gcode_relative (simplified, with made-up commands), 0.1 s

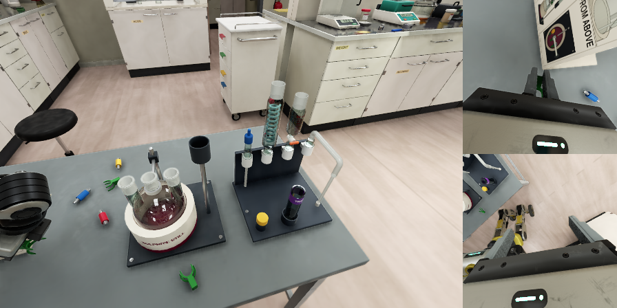R 282 -406 557, 0 0 -100, 0 -100 0, 110. L 254 499 81, -10 61 -78, 99 17 1, 12. Base. Head 8 42. Camera 123 12 516, 74 10 -67, 14 -99 0

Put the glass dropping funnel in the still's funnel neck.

T2 G91 G1 X-17.1 Y0.0 Z-11.3 A0.0 B0.1 C1.7 S0.0
